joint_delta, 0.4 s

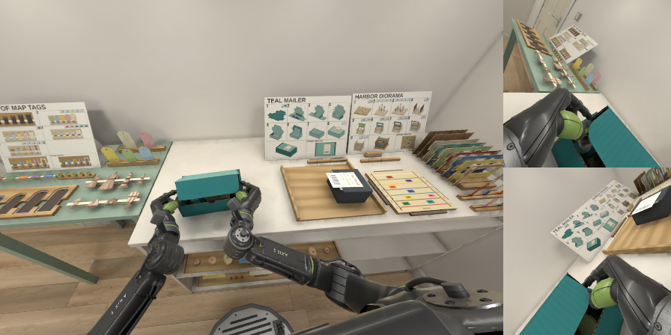R joints 18 13 -57 111 -55 -86 152, 501 -64 944, 93 30 -22, 31 -95 1, 0, tips 17 40 123, 17 53 126, 6 45 63, -10 43 56, -22 42 51. L joints 5 26 -36 121 -41 -61 144, 507 149 944, 85 -47 -23, -49 -87 -1, 0, tips 16 -41 124, 17 -55 125, 7 -45 63, -10 -42 56, -22 -42 51. Torso joints 431. Base. Camera 100 -17 1405, 71 -16 -69, -22 -98 0

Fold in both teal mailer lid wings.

R501497501499516502490500t505536479i509459473m500500500r500500500l501500500 L503505497498521505493506t500510500i498492500m500501503r500501502l501501501 B500500500
